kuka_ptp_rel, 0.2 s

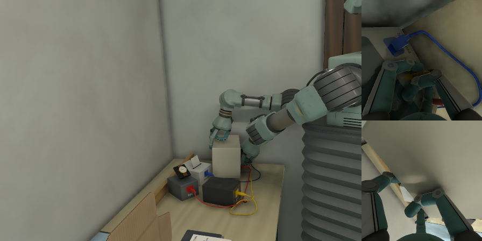R joints 66 -2 -48 44 75 -98 -99, 684 -7 136, 22 19 -96, -93 33 -15, 63, tips 0 -49 140, -18 -10 95, -44 22 146. L joints 58 -11 -82 52 55 -87 131, 605 -95 22, 46 7 -88, -70 -58 -41, 16, tips 0 -23 90, 9 0 130, -9 14 122. Torso joints 430. Base. Camera -282 1076 625, 73 -65 -24, -68 -73 -8

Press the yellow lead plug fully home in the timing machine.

R: PTP_REL {A1 0.82, A2 -0.78, A3 0.06, A4 -1.97, A5 -0.23, A6 0.75, A7 -1.00}
R: GRIP(47.4)
L: PTP_REL {A1 -0.48, A2 -0.24, A3 -0.01, A4 1.41, A5 -0.22, A6 -1.50, A7 1.69}
L: GRIP(17.6)
